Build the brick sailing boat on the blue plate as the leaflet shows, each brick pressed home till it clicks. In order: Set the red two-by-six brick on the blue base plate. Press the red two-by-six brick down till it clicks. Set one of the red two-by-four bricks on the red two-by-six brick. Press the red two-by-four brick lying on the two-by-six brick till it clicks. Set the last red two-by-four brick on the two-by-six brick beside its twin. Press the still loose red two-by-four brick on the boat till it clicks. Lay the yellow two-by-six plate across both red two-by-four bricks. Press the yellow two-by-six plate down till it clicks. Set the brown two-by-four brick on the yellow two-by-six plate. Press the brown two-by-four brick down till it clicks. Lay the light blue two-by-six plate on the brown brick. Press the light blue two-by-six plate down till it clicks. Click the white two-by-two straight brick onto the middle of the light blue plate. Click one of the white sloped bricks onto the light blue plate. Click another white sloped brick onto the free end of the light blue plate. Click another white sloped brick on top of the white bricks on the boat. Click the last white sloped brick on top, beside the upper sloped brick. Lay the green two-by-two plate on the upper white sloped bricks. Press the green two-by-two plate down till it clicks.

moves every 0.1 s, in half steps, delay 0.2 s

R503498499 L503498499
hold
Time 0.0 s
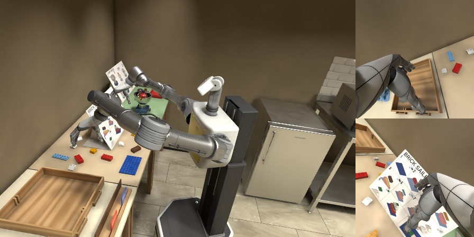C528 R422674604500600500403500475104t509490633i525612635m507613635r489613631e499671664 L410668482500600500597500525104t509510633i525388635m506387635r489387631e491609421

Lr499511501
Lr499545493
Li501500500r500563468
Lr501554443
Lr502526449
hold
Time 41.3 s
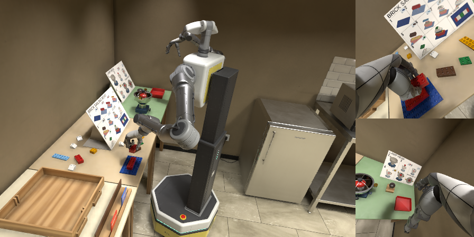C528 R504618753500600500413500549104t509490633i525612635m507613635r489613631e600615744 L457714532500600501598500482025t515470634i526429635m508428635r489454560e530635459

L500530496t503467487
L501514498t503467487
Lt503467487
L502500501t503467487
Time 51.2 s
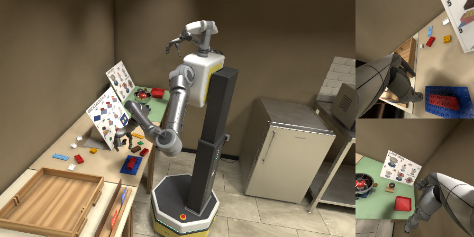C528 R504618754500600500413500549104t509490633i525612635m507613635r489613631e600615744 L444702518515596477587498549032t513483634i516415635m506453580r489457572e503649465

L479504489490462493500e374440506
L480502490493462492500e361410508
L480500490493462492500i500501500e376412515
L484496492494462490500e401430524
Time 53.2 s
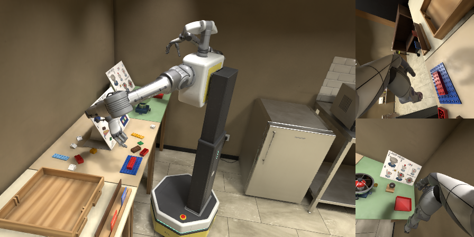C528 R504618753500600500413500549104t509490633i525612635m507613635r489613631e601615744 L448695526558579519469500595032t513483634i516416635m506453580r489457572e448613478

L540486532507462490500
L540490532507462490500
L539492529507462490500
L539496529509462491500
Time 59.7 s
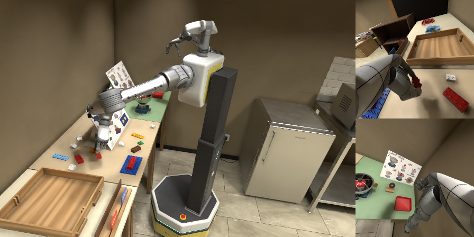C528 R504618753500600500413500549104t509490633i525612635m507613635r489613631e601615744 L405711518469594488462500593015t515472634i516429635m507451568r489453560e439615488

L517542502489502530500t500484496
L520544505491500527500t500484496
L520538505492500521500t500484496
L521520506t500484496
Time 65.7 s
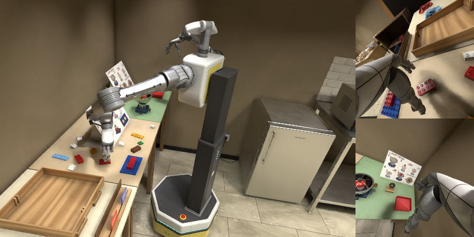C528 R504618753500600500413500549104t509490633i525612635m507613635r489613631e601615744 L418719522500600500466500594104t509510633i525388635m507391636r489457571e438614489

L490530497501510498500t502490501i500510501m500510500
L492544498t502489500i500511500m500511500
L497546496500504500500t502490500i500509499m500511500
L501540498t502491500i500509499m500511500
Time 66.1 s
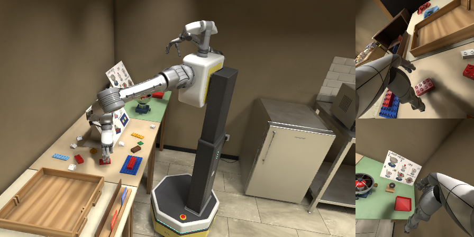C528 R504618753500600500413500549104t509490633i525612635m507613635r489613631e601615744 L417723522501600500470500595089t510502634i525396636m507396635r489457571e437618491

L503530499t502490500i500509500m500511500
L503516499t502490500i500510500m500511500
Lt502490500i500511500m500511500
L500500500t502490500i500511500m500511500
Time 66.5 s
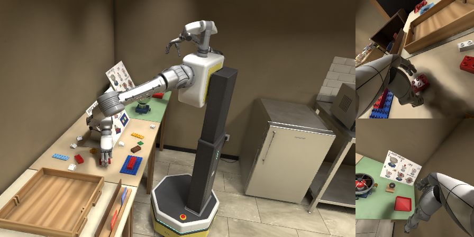C528 R504618753500600500413500549104t509490633i525612635m507613635r489613631e601615744 L417731522501600500471500596064t512490634i525408635m507410635r489457571e437623493

Lt502491500i500511500m500511500
Lt501491500i500511500m500511500
Lt501491500i500511500m500510500
Lt502491500i500505500m500505500
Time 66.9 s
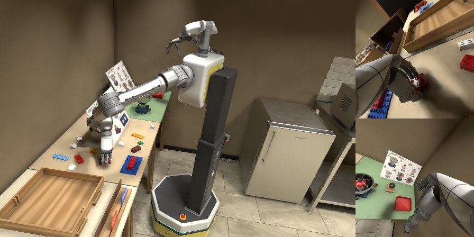C528 R504618753500600500413500549104t509490633i525612635m507613635r489613631e601615744 L417731522501600500471500596038t514478634i525422635m507424635r489457571e437623493

Lt500501500i500505500m500501500
Lt501492498i500505499m500505498
Lt502477493i499512496m499512495r500499497
Lt504463486i498516494m499518492r500500497
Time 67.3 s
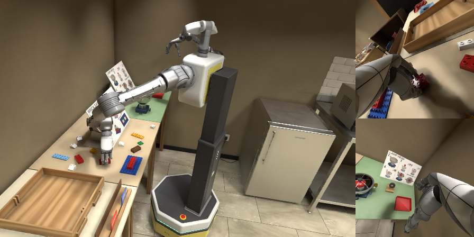C528 R504618753500600500413500549104t509490633i525612635m507613635r489613631e601615744 L417731522501600500471500596029t515474635i525428636m507429636r489457571e437623493

Lt504463486i497517494m499518492r500500497
Lt504463486i497518494m499519492r500500497
Lt504463486r500500497
Lt504464486r500500497
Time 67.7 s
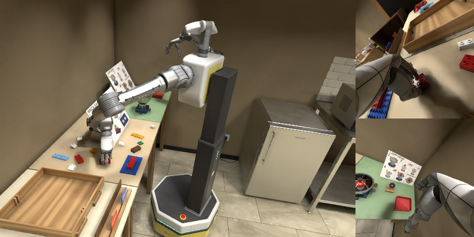C528 R504618753500600500413500549104t509490633i525612635m507613635r489613631e601615744 L417731522501600500471500596025t515472634i525430635m507430635r489457568e437623493

Lt504465487i498517494m498518492r500499497
Lt503467488m499517493r500499497
Lt503468489i498516495r500499497
Lt503468489i498515495m500516493
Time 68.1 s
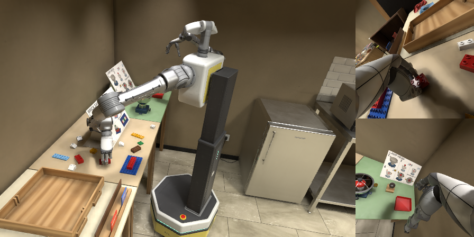C528 R504618753500600500413500549104t509490633i525612635m507613635r489613631e601615744 L417731522501600500471500596025t515472634i525430635m506431635r489456564e437623493

Lt503469489r500499498
Lt503470489i498514495
Lt503471490m498515493r500498499
Lt503471490
L501486498499504502500t503471490
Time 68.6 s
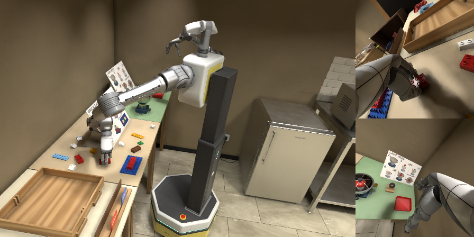C528 R504618753500600500413500549104t509490633i525612635m507613635r489613631e601615744 L417731522501600500471500596025t515472634i525430635m508431635r489454561e437623493

L498470499500512504500t503470490
L496452498500520504500t503469489i498515495
L494438499500526504500t503469489m499516493
L492424498498532504500t503469489
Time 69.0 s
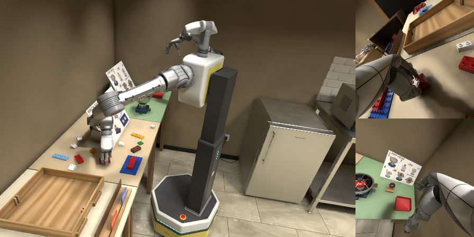C528 R503618753500600500413500549104t509490633i525612635m507613635r489613631e601615744 L416727522499600500476500597026t515472634i525430635m506431635r489453560e437618491

L492412498499536506500t503469489
L491402500500538504500t503469489
L493396501500540504500t502469489
L497396501499540502500t502469489
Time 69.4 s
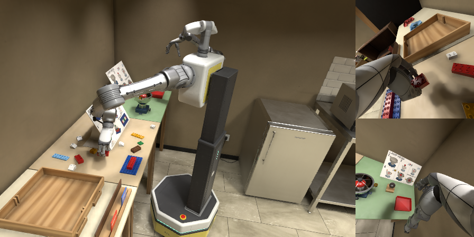C528 R503618753500600500413500549104t509490633i525612635m507613635r489613631e601615744 L414711522495600501500499600025t515472634i525430635m506431635r489453560e439605486

L507398504498540499500t502469489
L532414507498538495500t502469489
L561434513497538492500t502469489
L574464513496538494500t502469489
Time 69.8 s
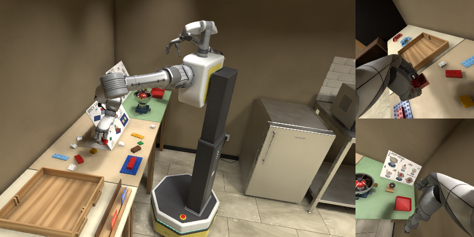C528 R504618753500600500413500549104t509490633i525612635m507613635r489613631e601615744 L414690523495600501528500596025t515472634i525430635m506431635r489453560e446589480

L575494507498540495500t502469489
L565516499498540495500t502469489
L553526493499540497500t502469489
L547530488499538497500t502469489
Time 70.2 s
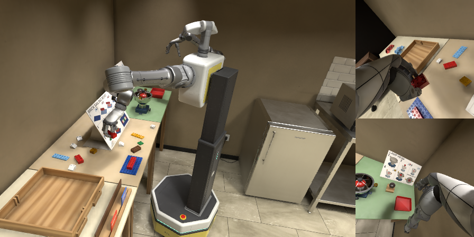C528 R504618753500600500413500549104t509490633i525612635m507613635r489613631e601615744 L429684525499600500554500584025t515472634i525430635m506431635r489453560e451585477

L540530487499538497500t501469489
L531526491501532498500t501469489
L518518496502520501500t501469489e521516481
L510508494500510500500t501469489e531526475
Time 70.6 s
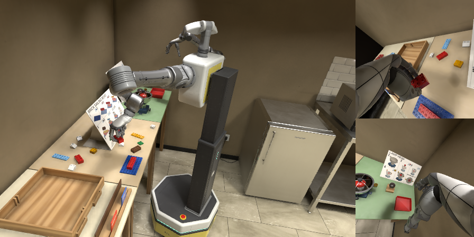C528 R504618753500600500413500549104t509490633i525612635m507613635r489613631e601615744 L438691523501600499575500566025t515472634i525430635m506431635r489453560e454585475

L509506491500506500500t501469489e533526474
L510506494500508500500t501469489e527518478
L509506496502508501500t501469489e524516483
L508506497501508503500t501469489e522516482
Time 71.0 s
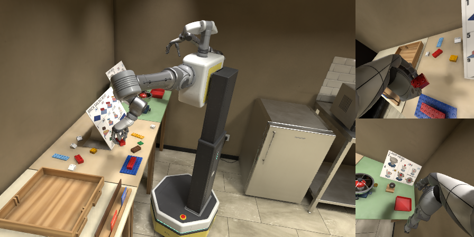C528 R504618753500600500413500549104t509490633i525612635m507613635r489613631e601615744 L440693522501600499580500559025t515472634i525430635m506431635r489453560e460589470

L507506495499508502500t501469489e522516484
L507506495500510500500t500469489e523512485
L512510495500512500500t500469489e531516478
L518520491502522501500t500469489e548522473
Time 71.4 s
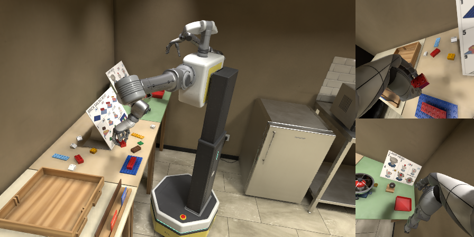C528 R504618753500600500413500549104t509490633i525612635m507613635r489613631e601615744 L441694522500600499584500555025t515472634i525430635m506431635r489453560e463591467

L525526486501528503500t500469489m500515494e553516471
L523524485499528502500t500469489e539506480
L522522493500524500500t500469489e548516475
L518522500503522499500t500469489e603558456
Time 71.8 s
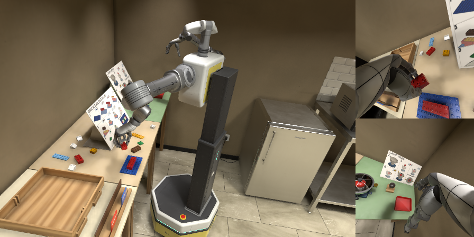C528 R504618753500600500413500549104t509490633i525612635m507613635r489613631e601615744 L444698520500600499591500542025t515472634i525430635m506431635r489453560e472594462

L519522494502522501500t500469489e679604443
L522524480499528502500t500469489e717614457
L529532474499534502500t499470489e691586482
L528540480501538503500t499470489e635548499
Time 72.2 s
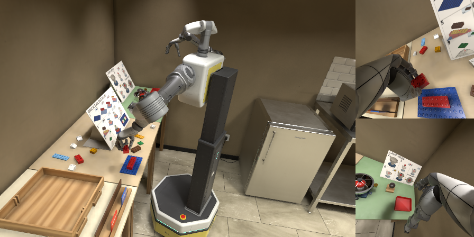C528 R503618754500600500413500549104t509490633i525612635m507613635r489613631e600615744 L447703520501600500597499526025t515472634i525430635m506431635r489453560e493605454

L524544488501538503500t499470489e585524505
L520550492501532503500t499470489e556518504
L517554493502526501500t499469489e535522506
L513550496504518502500t499469489e527528509
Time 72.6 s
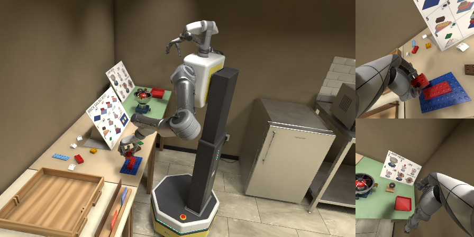C528 R504618753500600500413500549104t509490633i525612635m507613635r489613631e600615744 L453711515500600498600500498026t515472634i525430635m506431635r489453560e524618453

L508542497502510501500t499469489e518532509
L503524499t499469489e510524507
L502508501t499469489e505510503
Lt499469489e500500500
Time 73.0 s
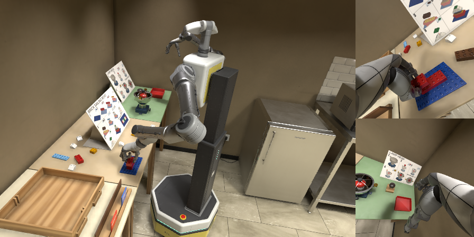C528 R504618753500600500413500549104t509490633i525612635m507613635r489613631e600615744 L455721514499600499599501487025t515472634i525430635m506431635r489453560e528623455

Lt499469489
Lt499469489
Lt498469489
Lt498469489
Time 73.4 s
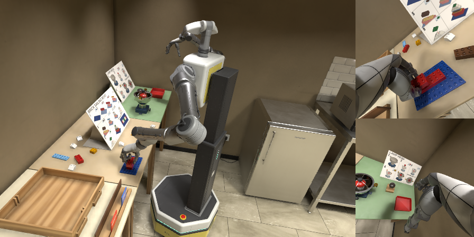C528 R504618753500600500413500549104t509490633i525612635m507613635r489613631e600615744 L455722514499600499599501487025t515472634i525430635m506431635r489453560e528623455

L500502500501502498500t498469489e502504501
L500508500t498469489
L500508500500502500500t498469489e503510504
L500506500500502500500t498469489e509512505
L501506498t498469489e512514506
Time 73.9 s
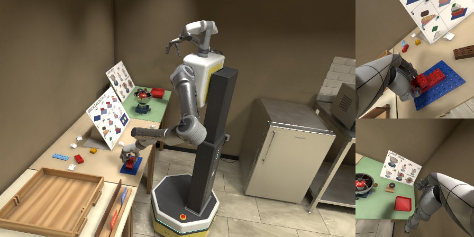C528 R504618753500600500413500549104t509490633i525612635m507613635r489613631e600615744 L455722514500600499599500486025t515472634i525430635m506431635r489453560e528624455

L501506498t498469489e514516507
L501504498t498469489e511512505
Lt498469489e507508504
Lt498469489
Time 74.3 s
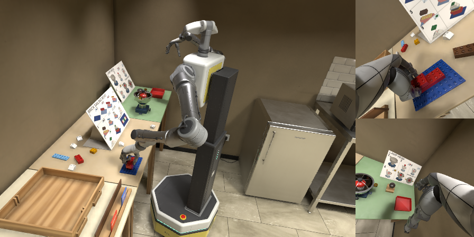C528 R504618753500600500413500549104t509490633i525612635m507613635r489613631e600615744 L455724514500600499599500485025t515472634i525430635m506431635r489453560e531628456

Lt498469489
Lt497469489
Lt498484496i499508498m500508497
Lt500499500i500501500m500501500e504504502
Lt500501500i500499500m500499500e512508504
L501498498e515510505
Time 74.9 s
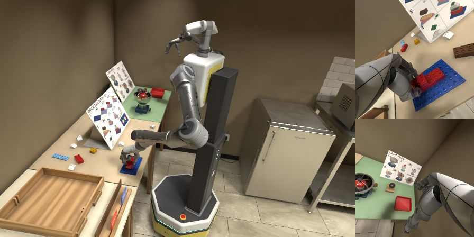C528 R504618753500600500413500549104t509490633i525612635m507613635r489613631e600615744 L455724514500600499599500485026t515473634i525430635m506431635r489453560e532628456

Lt500500499i500499500m500499500e513508505
L501498498i500499500m500499500e513508505
L503488499t499504500i500495500m500495500e518504505
L505470498503500499500t499505500i500493500m500492499r500502505e521490502
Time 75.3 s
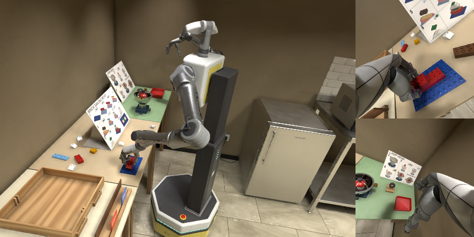C528 R504618753500600500413500549104t509490633i525612635m507613635r489613631e600615744 L455724514500600499599500485030t514475634i525428635m506429636r489453560e534630457

L507468499t499504501
L504480500t500500501m500497500r500501506
Lt500498500r500501506
Lr500501505
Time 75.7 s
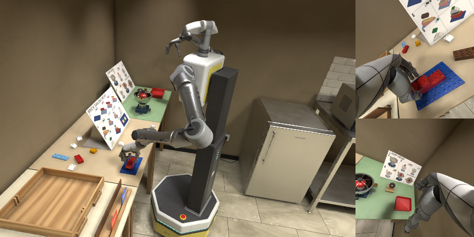C528 R504618753500600500413500549104t509490633i525612635m507613635r489613631e600615744 L456719514501600500599499485042t514480634i525422635m506421635r489455565e537628457

Lr500501504
hold
Lt500499500i500502500m500502500
Lt501495500i500505500m500506500
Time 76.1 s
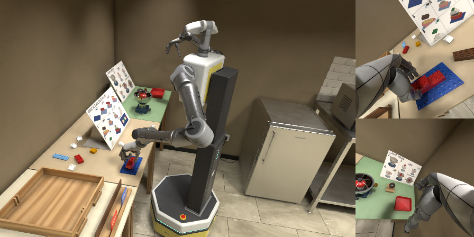C528 R504618753500600500413500549104t509490633i525612635m507613635r489613631e600615744 L456719514501600500599499485040t514477634i525421635m506421635r489456571e537628457

L501500498501500503500t501492500i500509500m500509500
Lt502490501i500510500m500510500
L501500498t502490501i500511500m500511500
Lt502491500i500506500m500506500
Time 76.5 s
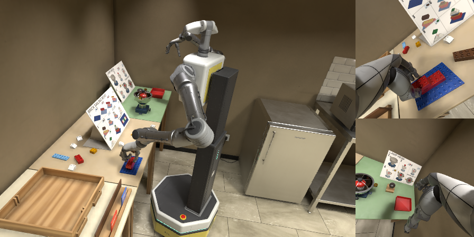C528 R504618753500600500413500549104t509490633i525612635m507613635r489613631e600615744 L456719514500600501599501485024t515470634i525430636m506430636r489456571e538628458

Lt501496500i500506500m500505500
Lt500499499i500501499m500501499
Lt500494498i500504499m500504498r500500499
Lt500499500i500501500m500501500r500501500
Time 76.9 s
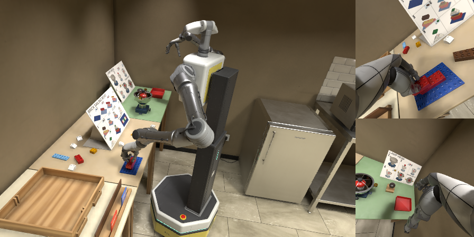C528 R504618753500600500413500549104t509490633i525612635m507613635r489613631e600615744 L456719514499600501599501485009t516463634i525437636m506437635r489456571e538628458

Lt500497499i500501500m500501500
L501506498t501490497i499505498m500505498r500500498
L500512500t502481492i498510496m500510495r500500497
L501516498t501485495i499507498m500507497r500500497
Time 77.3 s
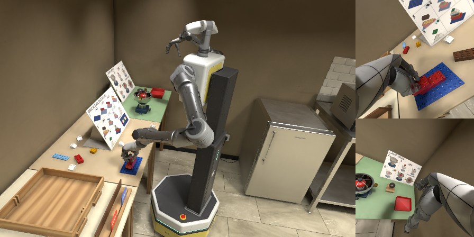C528 R504618753500600500413500549104t509490633i525612635m507613635r489613631e600615744 L456719514499600501599501485005t517460633i525439635m506439635r489457571e538628458

L501522498t500494498i500502500m500501500r500500497
L501526498t499498500i500501500m500498501r500500497
L501530498t499499500r500500497
L501530498t499502501i500499500m500498501r500499497
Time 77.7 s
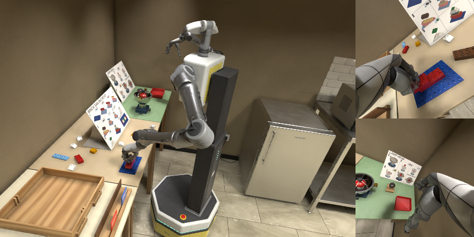C528 R504618754500600500413500549104t509490633i525612635m507613635r489613631e600615744 L456721514499600501599501485000t518452631i525443634m507445632r489457567e538629458

Lt499503501r500499497
L499530497t499502501r500499497
L500528496t499498500i500502500m500500501r500499498
L500516496t500494499i499504499m500502500r500499498
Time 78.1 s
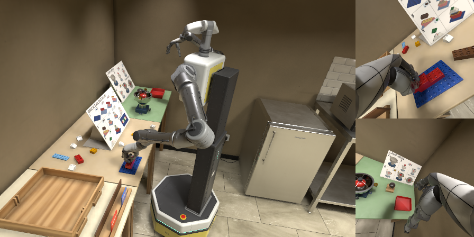C528 R505618754500600500413500549104t509490633i525612635m507613635r489613631e600615744 L456721515499600500599501485000t518452630i525442634m506444632r489456563e538630458

L500504496t500492498r500499499
L499498497t500493498r500498499
L499494497t499496499i499503499m500501500
L501486498500500500500t499499500i500502500m500499501
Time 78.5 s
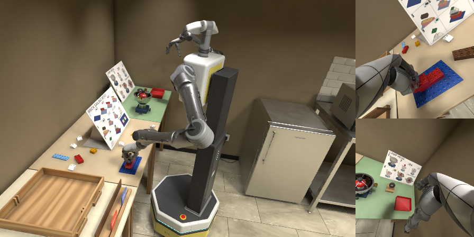C528 R504618753500600500413500549104t509490633i525612635m507613635r489613631e600615744 L456721514499600500599501485000t518452631i525442634m507445632r489454561e538629458

L503478499t498508503i501497501m500494503r500503511
L503466499i501497501
L503466499r500503508e506482496
Lr500500503
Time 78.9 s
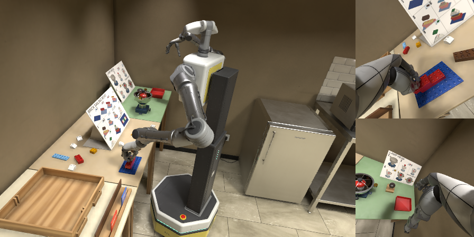C528 R504618753500600500413500549104t509490633i525612635m507613635r489613631e600615744 L456716514499600500599501485001t517458634i525440635m507440635r489456569e538626457

Lm500499500
L500500500t500501500
hold
L501498498
L499486497500498500500t499504500i500496500m500496500
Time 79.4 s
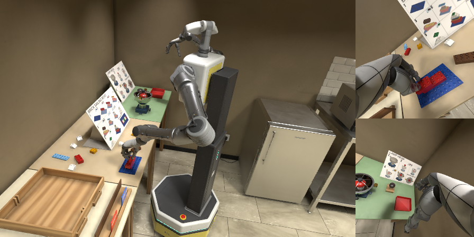C528 R504618753500600500413500549104t509490633i525612635m507613635r489613631e600615744 L456714514500600500599501485006t517461634i526439635m507438635r489456572e539625457

L496466500502496501500t499507500i500492500m500493500e509492500
L478460500504488500500t498510500i500490500m500490500e510516507
L456466502507480499500t498511500i500489500m500489500e496542512
L428484504507474499500t498511500i500489500m500489500e466566514
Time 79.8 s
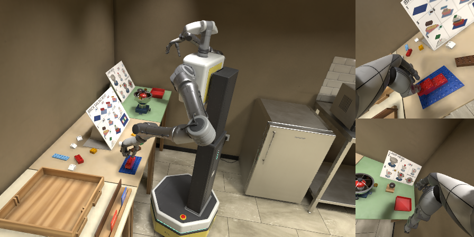C528 R504618753500600500413500549104t509490633i525612635m507613635r489613631e600615744 L454709514499600502599501489019t516467634i526432635m507432635r489456572e540625457

L405500506509468500500t498511500i500489500m500489500e441584519
L392514506511466501500t498511500i500489500m500489500e427594528
L389518507511466501500t498511500i500489500m500489500e424594535
L391518507510466503500t498511499i500489500m500489500
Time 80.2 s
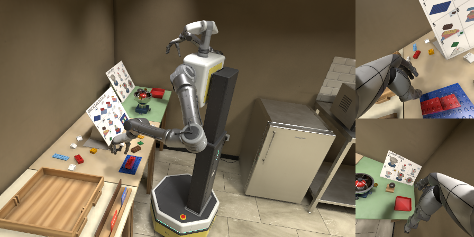C528 R504618753500600500413500549104t509490633i525612635m507613635r489613631e600615744 L436708516499600508599500510046t513480634i526418635m507418635r489456572e529641461

L391518507510466503500e411568538
L394520507509466505500
L392518506508466506500
L393520508508466506500
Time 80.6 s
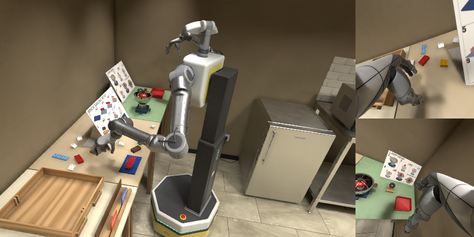C528 R504618753500600500413500549104t509490633i525612635m507613635r489613631e600615744 L415711517496599515595499531067t512490634i526408635m507407635r489456572e516653467

L394518507508466506500e421560563
L404518508508468506500e430552563
L418516508506472505500e439542559
L440512503504476506500
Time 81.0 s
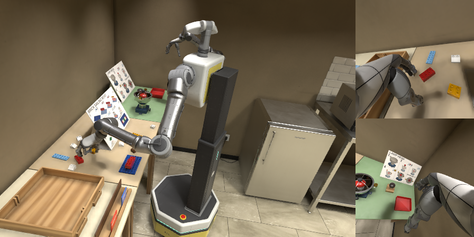C528 R503618753500600500413500549104t509490633i525612635m507613635r489613631e600615744 L390716519488597520583499555068t512491634i526407635m507407635r489456572e496668481

L460508500504480506500
L480504499502486505500
hold
hold
